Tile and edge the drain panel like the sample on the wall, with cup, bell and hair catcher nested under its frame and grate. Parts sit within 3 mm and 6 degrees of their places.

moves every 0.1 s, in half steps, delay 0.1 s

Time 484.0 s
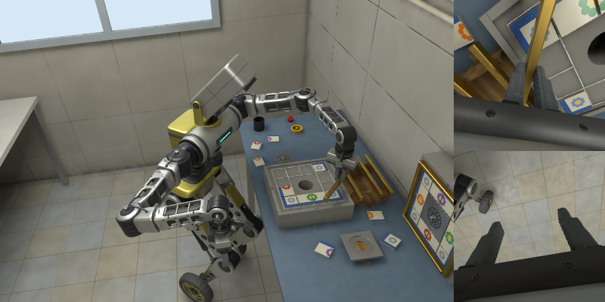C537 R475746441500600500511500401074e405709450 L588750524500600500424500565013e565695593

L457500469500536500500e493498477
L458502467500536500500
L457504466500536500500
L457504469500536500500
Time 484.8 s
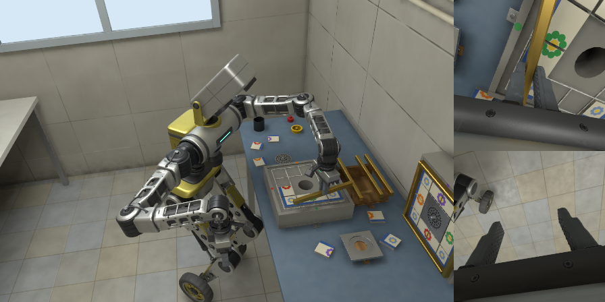C537 R475746441500600500511500401074e405709450 L568752510500600500473500596013e561696581

L468510475498522501500e490500479
L476512481498510501500
L486508491500504500500
hold
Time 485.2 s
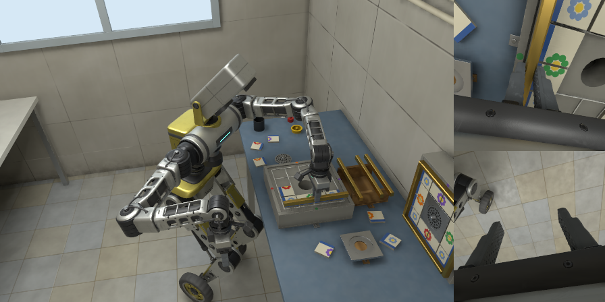C537 R475746441500600500511500401074e405709450 L561754505500600500487500599013e559696577

hold
hold
hold
L498508501
L497518503
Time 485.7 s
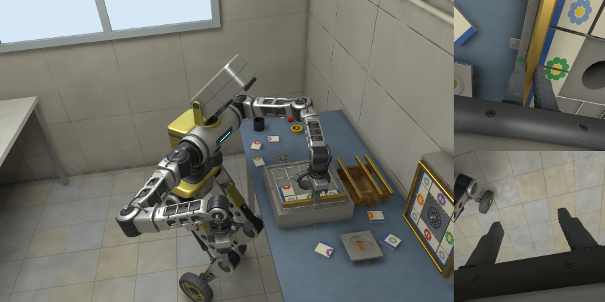C537 R475746441500600500511500401074e405709450 L561755505500600500488500599013e559696577

L497524503
L498524501
L500520500
L500514500
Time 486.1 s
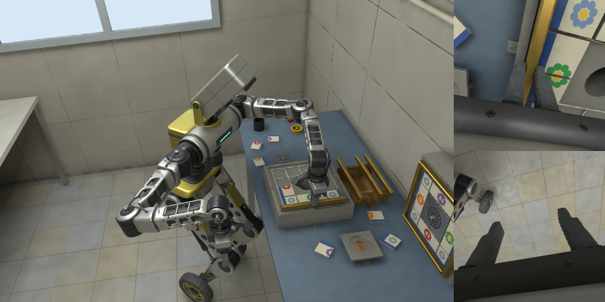C537 R475746441500600500511500401074e405709450 L560759505500600500488500599013e559698577

L500510500
L500506500
hold
hold
